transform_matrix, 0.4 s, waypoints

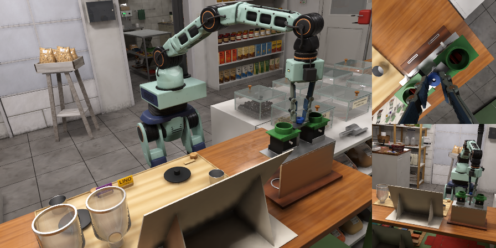R 686 130 262, 0 -1 -100, 47 88 -1, 27. Base. Camera 1256 -618 647, -80 45 -41, 52 85 -8
matrix: -0.881 0.472 -0.003 0.686 0.472 0.881 -0.005 0.130 0.000 -0.006 -1.000 0.262; gripper: 0.027
base: 0.000 0.000 0.000

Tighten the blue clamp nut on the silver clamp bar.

matrix: -0.367 0.930 -0.006 0.686 0.930 0.367 -0.002 0.131 0.001 -0.006 -1.000 0.262; gripper: 0.000
